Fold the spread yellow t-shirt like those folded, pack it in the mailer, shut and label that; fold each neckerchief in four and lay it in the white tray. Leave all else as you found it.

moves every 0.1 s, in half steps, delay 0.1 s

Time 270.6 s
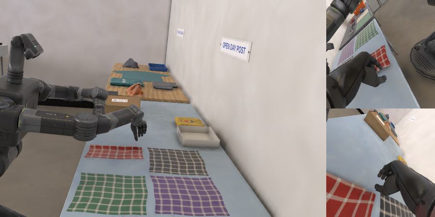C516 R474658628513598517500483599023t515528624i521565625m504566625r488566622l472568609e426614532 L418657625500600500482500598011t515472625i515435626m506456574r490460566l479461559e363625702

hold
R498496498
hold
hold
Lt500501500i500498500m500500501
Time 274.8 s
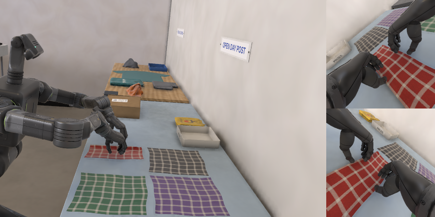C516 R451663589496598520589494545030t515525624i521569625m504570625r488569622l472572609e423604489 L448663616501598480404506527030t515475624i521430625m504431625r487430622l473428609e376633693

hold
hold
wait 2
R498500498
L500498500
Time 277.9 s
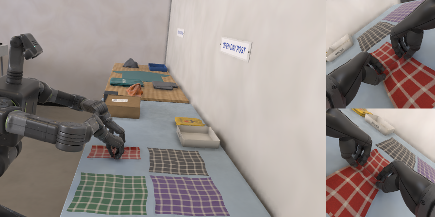C516 R451669590500598520594493534003t515537625i521555626m504555625r488552622l472554609e424609494 L448669615504598480401507514006t515465624i521445626m504443625r487450622l472447610e376636691

Rt500506500i500493499m500496501r500496500l500495500 Lt500495500i500506499m500505500
Rt500508499i500493498m500501500 Lt500494500i500506499m499500500
Rt500511497i500492498m500498499 Lt500496499i500503499m500501499
Rt502524490i499485494m500494497 Lt501482494i499510497m500506498
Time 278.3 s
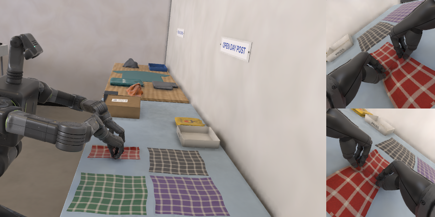C516 R451669590500598521594493534000t516539626i521553627m504554625r488547622l472549609e424609494 L448669614504598480401507514003t516464626i522448626m504444626r487453622l472451610e376636691

Rt503535482i497478490m500490495 Lt503470487i498517493m501510496
Rt504539479i496477489m500489495 Lt504463481i497521490m501513495
hold
hold
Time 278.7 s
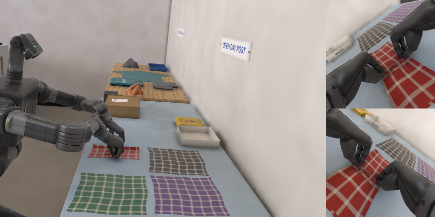C516 R450669591500598521594493534000t515539625i522552626m503553625r488547622l472548609e424609494 L448669614504598480401507514000t515461624i519447626m505448625r487453622l472452610e376636691

Li499523489
hold
hold
hold
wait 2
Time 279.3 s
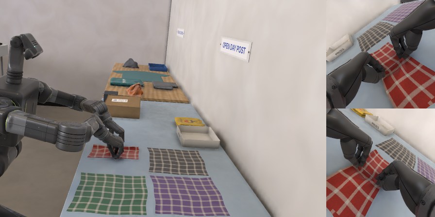C516 R450669591500598521594493534000t514541625i522552626m503552624r488547622l472548609e424609494 L448669614504598480401507514000t516460624i521447626m505449624r487453622l472452610e376636691

R499494494 L498490502
R499476494 L498472502
R499452494e499464494 L498448500
R499432494t506536481 L496432500
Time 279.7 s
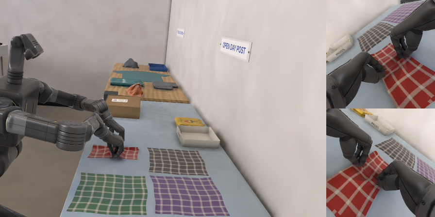C516 R450666590499598520594494534000t514541625i522552626m503551625r488547622l472548609e424608494 L448666614503598480401506514000t516460624i521447626m505449625r487453622l472452610e376635691

R497422492 L496424498
R499424492 L498424496502500498500
R505422490500500498500 L505422494
R507424487498500496500e491454487 L507422493500500496500
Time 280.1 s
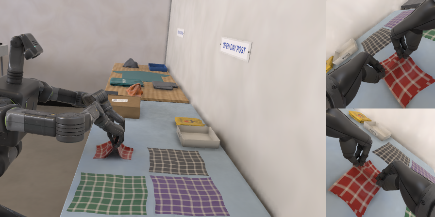C516 R450652590499598520594494534000t514541625i522552626m503551625r488547622l472548609e423600492 L448652614504598480401507514000t516460624i521447626m505449625r487453622l472452610e380630691

R510424483501500494500e488454483 L509422489500500496500
R512428481 L511426487500500496500
R516432480501500494500 L516432483503500494500
R522440478499500490500 L522440482503500490500
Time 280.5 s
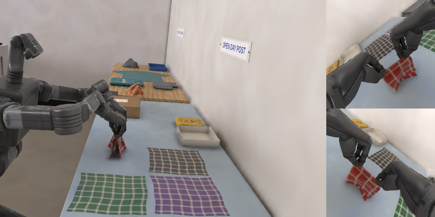C516 R453638587502598521594491533000t514541625i522552626m503551625r488547622l472548609e422591490 L451637611507598480401510514000t516460624i521447626m505449625r487453622l472452610e386624688

R533444475499500488500 L530444481501500488500
R541448472501500488500 L540446478501500488500
R551450469501500488500 L551450475501500488500
R556456467501500488500 L553456473501500488500e534474465
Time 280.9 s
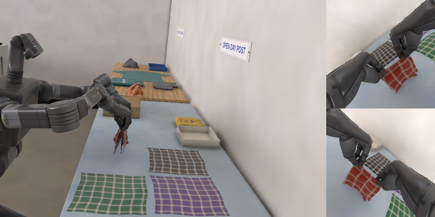C516 R460627583509597521593484533000t514541625i522552626m503551625r488547622l472548609e419588486 L458627607514597481402517514000t516460624i521447626m505449625r487453622l472452610e392620683

R549466473501500490500 L547466477501500490500
R536476478501500492500 L536476483501500490500
R519486488 L519486492
hold
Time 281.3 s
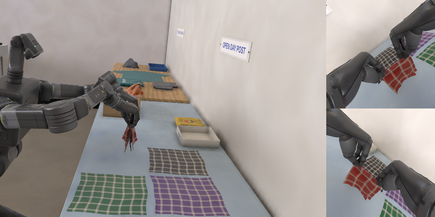C516 R469622579515596522592478533000t514541625i522552626m503551625r488547622l472548609e418587483 L467621603520596481404523514000t516460624i521447626m505449625r487453622l472452610e398616677

L500496502
hold
hold
hold
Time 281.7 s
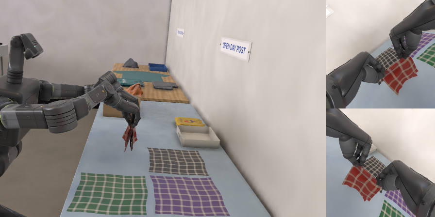C516 R470621579515596522592478533000t514541625i522552626m503551625r488547622l472548609e418587483 L467621603520596481404523514000t516460624i521447626m505449625r487453622l472452610e398616676

hold
hold
hold
hold
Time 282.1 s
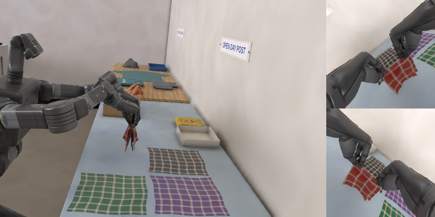C516 R470621579515596522592478533000t514541625i522552626m503551625r488547622l472548609e418587483 L467621603520596481404523514000t516460624i521447626m505449625r487453622l472452610e398616676

hold
hold
hold
hold
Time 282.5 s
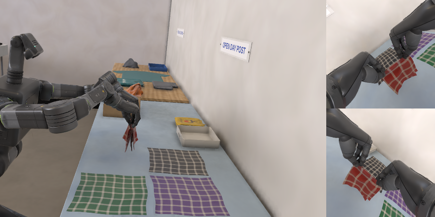C516 R470621579515596522592478533000t514541625i522552626m503551625r488547622l472548609e418587483 L467621603520596481404523514000t516460624i521447626m505449625r487453622l472452610e398616676

hold
hold
hold
hold
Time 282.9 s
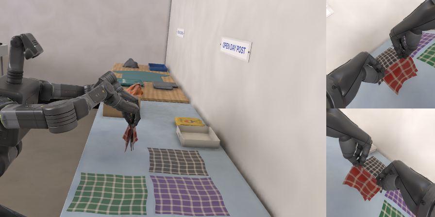C516 R470621579515596522592478533000t514541625i522552626m503551625r488547622l472548609e418587483 L467621603520596481404523514000t516460624i521447626m505449625r487453622l472452610e398616676

hold
hold
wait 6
B502503500
B507510500
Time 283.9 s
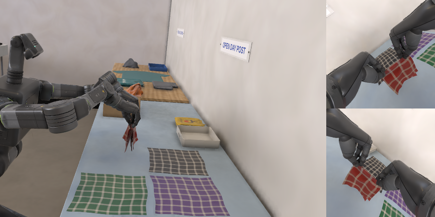C516 R470621579515596522592478533000t514541625i522552626m503551625r488547622l472548609e418587483 L467621603520596481404523514000t516460624i521447626m505449625r487453622l472452610e398616676

B513520499
R502500504 B520529499
B525537499
B530544500
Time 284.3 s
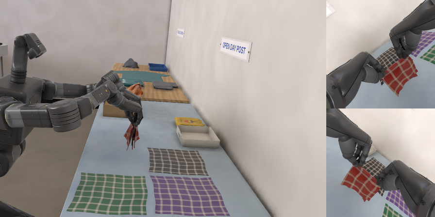C516 R473621585516596522592478533000t514541625i522552626m503551625r488547622l472548609e422587491 L471621609521596482404523515000t516460624i521447626m505449625r487453622l472452610e402616684

B533549499
B537554499
B539557498
B540558499
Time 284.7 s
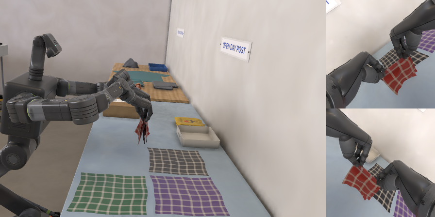C516 R485621606515596522592478533000t514541625i522552626m503551625r488547622l472548609e433587511 L482621630520596481404523515000t516460624i521447626m505449625r487453622l472452610e414616705

B540559499
B540559499
B538556498
B535552499
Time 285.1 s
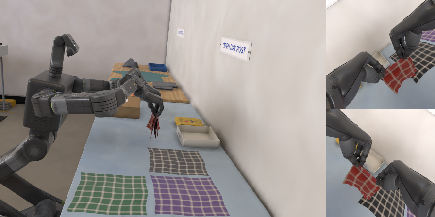C516 R499622632515596522592478533000t514541625i522552626m503551625r488547622l472548609e446587537 L496621656520596481404523515000t516460624i521447626m505449625r487453622l472452610e428616730

L496496500502500500500 B531546499
B527539499
R497494492500500498500 B522532499
B517525500
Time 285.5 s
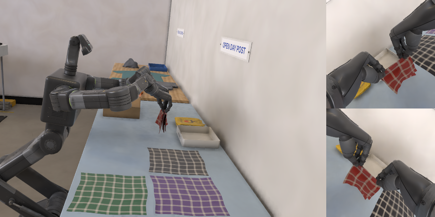C516 R510622653515596521592478533000t514541625i522552626m503551625r488547622l472548609e457587557 L508621677520596481404523515000t516460624i521447626m505449625r487453622l472452610e439615751

B510515500
B505507500
hold
R497496492
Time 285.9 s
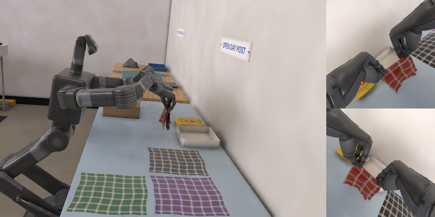C516 R514621661516596521592478533000t514541625i522552626m503551625r488547622l472548609e461587565 L512621685520596481404523516000t516460624i521447626m505449625r487453622l472452610e444615758

hold
hold
hold
hold
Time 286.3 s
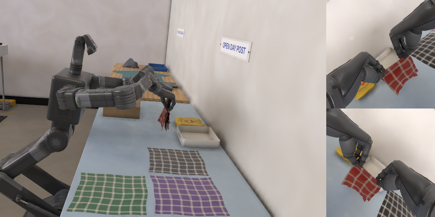C516 R514621660516596522592477532000t514541625i522552626m503551625r488547622l472548609e461587565 L512621684520596482404523516000t516460624i521447626m505449625r487453622l472452610e444615758

hold
hold
R498498500 L498498500
R498498500
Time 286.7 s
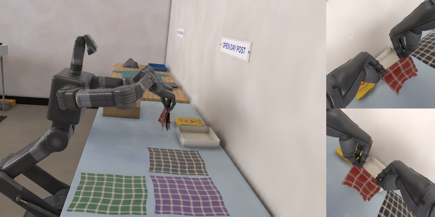C516 R514621660516596522592477532000t514541625i522552626m503551625r488547622l472548609e461587565 L512621684520596482404523516000t516460624i521447626m505449625r487453622l472452610e444615758

hold
hold
hold
hold
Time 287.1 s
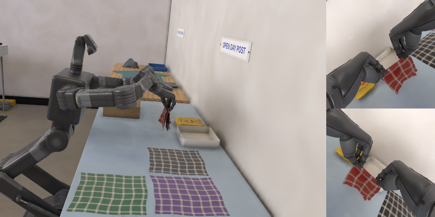C516 R514622660516596522592477532000t514541625i522552626m503551625r488547622l472548609e461587565 L512621684520596482404523516000t516460624i521447626m505449625r487453622l472452610e444616758

hold
hold
hold
hold
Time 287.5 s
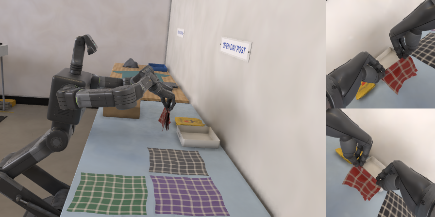C516 R514621660516596522592477532000t514541625i522552626m503551625r488547622l472548609e461587565 L512621684520596482404523516000t516460624i521447626m505449625r487453622l472452610e444616758

hold
hold
hold
R500498498 L500496500
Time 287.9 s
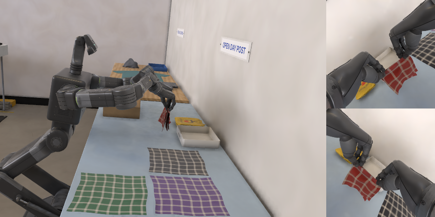C516 R514621660516596522592477532000t514541625i522552626m503551625r488547622l472548609e461587565 L512621684520596482404523516000t516460624i521447626m505449625r487453622l472452610e444616758

R512496497500500498500 L512496499500500498500
R528492496501500494500 L526494498501500494500
R545490496501500492500 L544492498501500492500
R557490495501500490500 L556492497501500490500
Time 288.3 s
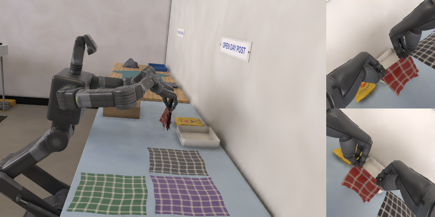C516 R518621660518596522591475532000t514541625i522552626m503551625r488547622l472548609e461588566 L515621684522596482404525516000t516460624i521447626m505449625r487453622l472452610e444616757

R565492494501500488500 L564492498501500488500
R567494496501498488500e509508515 L564492498501498488500
R567494496501498488500e510508519 L564492500501498486500
R564494498501500488500e510506521 L564494502501498486500
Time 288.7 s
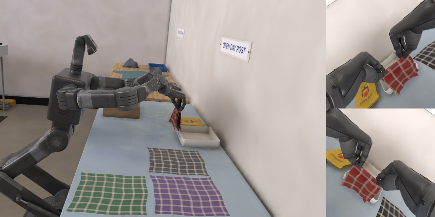C516 R531620659525594523589469533000t514541625i522552626m503551625r488547622l472548609e463589568 L529620683528594483406531515000t516460624i521447626m505449625r487453622l472452610e447615753

R564496500501500486500 L564496504501500486500
R564498502501500486500 L564496504501500488500
R566500502501500486500 L566498506501500486500
R566498504501500484500 L566500506501500484500
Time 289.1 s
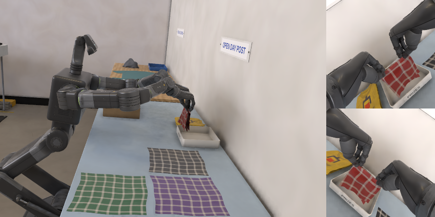C516 R544619660532592523586461533000t514541625i522552626m503551625r488547622l472548609e465591573 L542619684536592483409538516000t516460624i521447626m505449625r487453622l472452610e450615748

R566502504501500484500 L566502508501498484500
R566504504502500482500e513516537 L564504508501498484500e513498471
R564508504502502482500 L564506508502500482500e513498471
R564508504501502484500 L564508508502500482500
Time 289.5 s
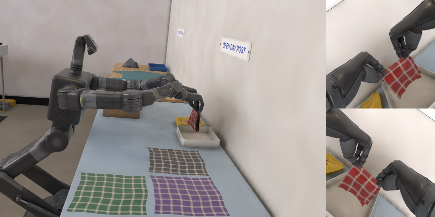C516 R558620661541588524582452533000t514541625i522552626m503551625r488547622l472548609e467594579 L556620685545588485413547516000t516460624i521447626m505449625r487453622l472452610e453615742

R562512503501500484500 L562512507501500484500
R560514503501500484500 L560514507501500484500
R556524503501500484500 L556524507501500484500
R552532503501500484500 L552532507501500484500
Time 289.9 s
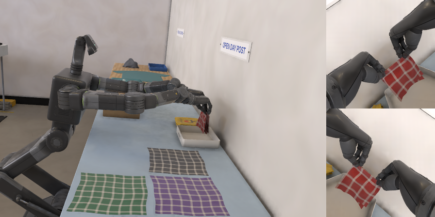C516 R571623662550583525577444532000t514541625i522552626m503551625r488547622l472548609e470599587 L568623686554583485418555517000t516460624i521447626m505449625r487453622l472452610e455615735

R542532502501500486500 L542532506501498486500
R528526500501502490500 L528524504501498490500
R512512499 L512510503
R502502498 L502502502500500496500
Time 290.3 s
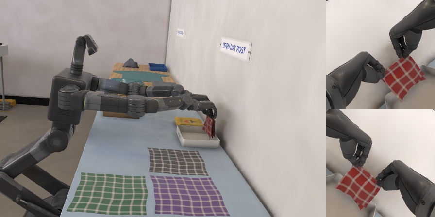C516 R579629663556579526572439531000t514541625i522552626m503551625r488547622l472548609e471605595 L577629687560579486423561516000t516460624i521447626m505449625r487453622l472452610e457617728

hold
hold
hold
hold
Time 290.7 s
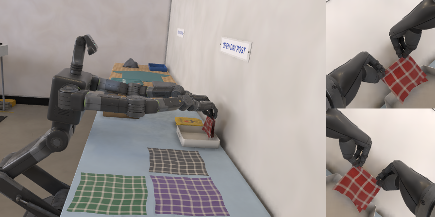C516 R579629663556579526572438531000t514541625i522552626m503551625r488547622l472548609e471605597 L577629687560578486423562517000t516460624i521447626m505449625r487453622l472452610e457618727

hold
hold
hold
hold
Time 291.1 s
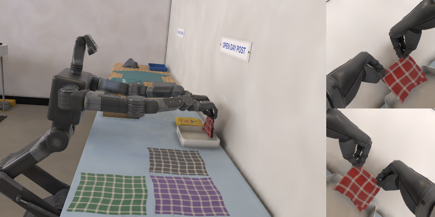C516 R579629663556579526572438531000t514541625i522552626m503551625r488547622l472548609e471605597 L577629687560578486423562517000t516460624i521447626m505449625r487453622l472452610e457618727

hold
hold
hold
hold
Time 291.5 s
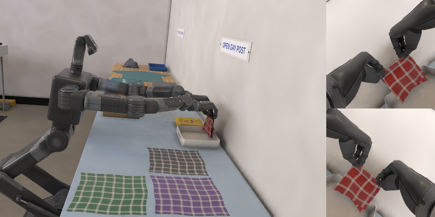C516 R579629663556579526572438531000t514541625i522552626m503551625r488547622l472548609e471605597 L577629687560578486423562517000t516460624i521447626m505449625r487453622l472452610e457618727

hold
R506504501500500496500 L508504505500500496500
R516512503501500492500 L517512508501500494500
R518524504501500492500 L517522508501500492500
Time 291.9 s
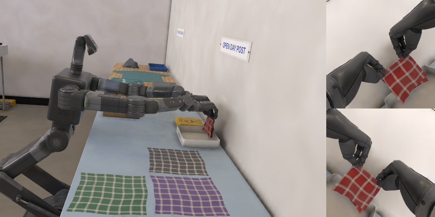C516 R580630663557578526571437531000t514541625i522552626m503551625r488547622l472548609e471606597 L578630688562578486424563517000t516460624i521447626m505449625r487453622l472452610e457617727

R512530503501500494500 L510528505
R494534499500500500500 L494534503502500500500
R478538498499500506500 L478536500499500506500
R468534495499500512500 L468534499499500512500
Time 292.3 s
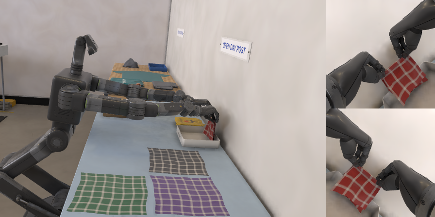C516 R582636664559577526570436531000t514541625i522552626m503551625r488547622l472548609e471610602 L580636688563577486425564517000t516460624i521447626m505449625r487453622l472452610e457619723

R464534495499500514500 L464532499499500514500
R462530495499500516500e498498474 L464530499499500516500
R462532495499500516500e498496476 L462532499499500516500
R462530495499500516500 L462528499499500516500
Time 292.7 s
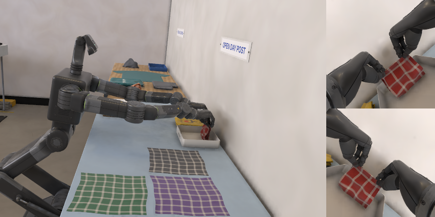C516 R576643664551582525576443532000t514541625i522552626m503551625r488547622l472548609e470612596 L574644688555582485419557516000t516460624i521447626m505449625r487453622l472452610e455624728

R462530495499500516500 L462530499499500516500
R462530497496500518500 L462528499498500518500
R462528495498500520500 L462528499500500518500
R462528497498500520500 L462528499500500520500e497500516
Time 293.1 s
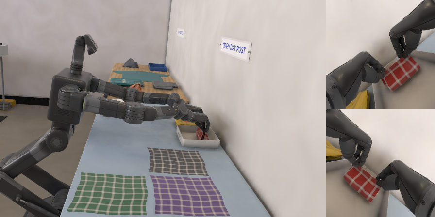C516 R569650663541588524582452533000t514542625i522552626m503551625r488547622l472548609e470612591 L566650687545588484414548516000t516460624i521447626m505449625r487453622l472452610e453628733

R462526495498500520500 L464528499498500520500
R462528495498500520500 L464526499498500520500
R464526495498500518500 L462528499498500520500
R462528497498500518500 L462528499498500520500
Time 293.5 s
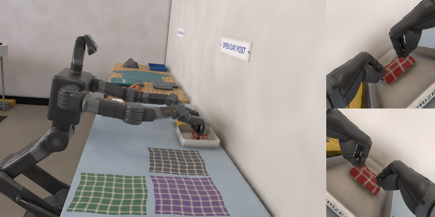C516 R562656662530593523587464533000t514542625i522552626m503551625r488547622l472548609e470612588 L559656686534593483408536515000t516460624i521447627m505449625r487453622l472452610e452629736

R462528497496500520500 L464528499498500520500
R464528495498500520500 L464526499498500520500
R464528495498500518500 L466526499498500518500
R470524495499500514500e498500496 L470522499499500514500
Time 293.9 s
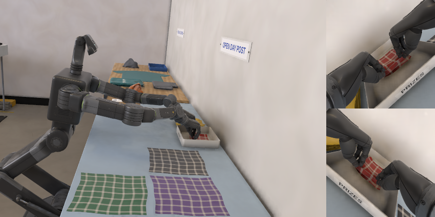C516 R554662661518596522591476533000t514542624i522553626m502552625r488547622l472548609e469613586 L552662686521596482404524515000t516460624i521446627m505449625r487453622l472452610e451630738

R478516498499500512500 L478516500499500512500
R488504499 L488506501
hold
hold
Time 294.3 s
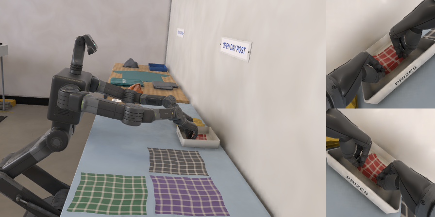C516 R551665661511597522593482533000t514543624i522553626m502552625r488547622l472548609e469612585 L548665685515597481403518515000t516460624i521446627m505449625r487453622l472452610e450631739

R498498498
hold
Rt505531484i497479491m502492496r500502500l500502500 Lt503470485i498521491m500506497r500499500l500498500
Rt503515493i498491496m502500498r499507500l500506500 Lt501485493i499509496m500499499r500493500l499492501
Rt501496499i499506500m501508500r500510500l500512501 Lt499502499i499496498m499491500r500491500l500488500
Rt501489500i500511500m501510500r500514501l500513500 Lt498509501i499489500m499489501r500488500l500487500
Rt502489500i500511499m500509500r500509500 Lt499511501i500491499m500491501r500490500
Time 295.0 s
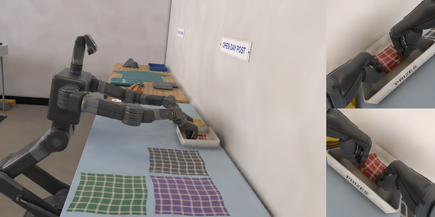C516 R551665661511597521593482533000t513541624i521553626m504555625r487553622l472555609e469612585 L548666685515597481403518515000t516459623i521445626m504445625r487447622l471444610e450631739

Ri500511499m500504501r500505500l501505500 Li500495500l501495499
Rt500497500i500503499m500501500 Lt500503500m500499500
Ri500499500l500501500 Li500501500
Rt500501501
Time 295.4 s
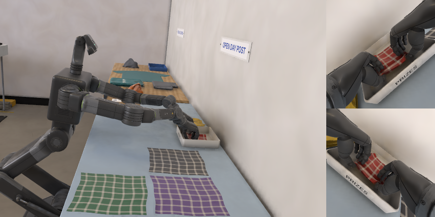C516 R551665661511597521593482533018t515530624i521565626m504563625r488562622l473565610e469612585 L548666685515597481403518515018t515469624i521437625m504437626r487438622l473435609e450631739

Rt500501500 Lt500499500
hold
hold
R496496500500500502500 L494496499500500504500
R492494499499500510500 L490492499499500510500
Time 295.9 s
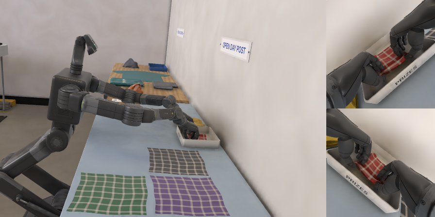C516 R551665661511597521593482533016t515531624i521562626m504563625r488562622l472565609e469612585 L548665685515597481403518515016t515469624i521438625m504437625r487437622l473435609e450631739

R488486499499500514500 L488486499499500514500
R484478501499500516500 L486478499499500514500
R484470499499500512500 L484472499501500512500
R486468499499500508500 L486468499499500508500
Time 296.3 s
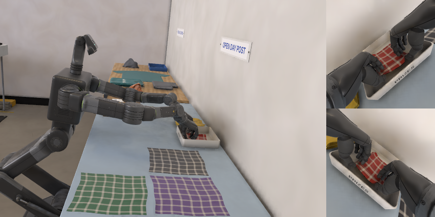C516 R548663661502598521594491533016t515531624i521562626m504563625r488562622l472565609e469611586 L546663685506598480401509514016t515469624i521438625m504437625r487437622l473435609e451629738

R488468499 L488466499500500504500
R490466499 L490466499
R492464499 L492466499
R492464499 L494464499
